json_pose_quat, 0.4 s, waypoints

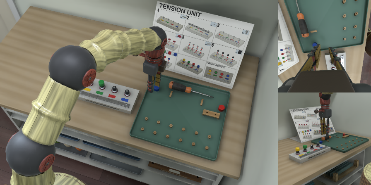R 657 24 104, -1 1 -100, -98 -19 1, 32. Camera 35 -401 1153, 44 35 -83, 60 -80 -3
{"arm": {"position": [0.657, 0.024, 0.104], "rotation": [0.001, -0.771, 0.636, 0.008], "gripper": 0.032}}

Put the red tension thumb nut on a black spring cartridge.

{"arm": {"position": [0.719, -0.109, 0.104], "rotation": [0.002, -0.829, 0.559, 0.002]}}
